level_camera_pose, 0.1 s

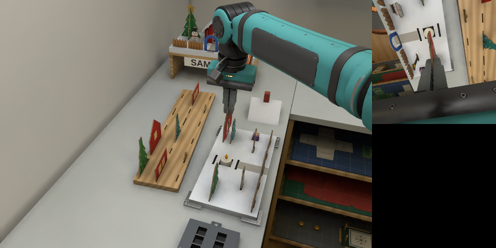R 104 498 729, 0 100 0, -94 0 33, 2. Camera 1497, -1 60 80, 100 1 0
R526624432500600500406500533002

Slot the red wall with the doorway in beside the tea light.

R532634423500600500406500535000
